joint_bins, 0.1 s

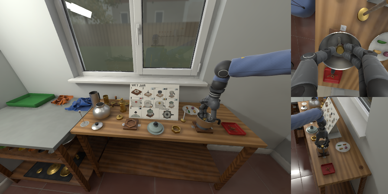R joints -25 120 18 117 -69 20 139, 597 -543 99, -1 0 -100, 99 -12 -1, 23, tips 0 -23 176, 15 22 178, -15 23 178. Torso joints 526. Base. Camera 143 -24 577, 86 -15 -49, -17 -98 -1

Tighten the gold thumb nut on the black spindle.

129 130 125 128 131 129 92 44 128 128 128 128 129 128 128 128 128 129 128 128 128
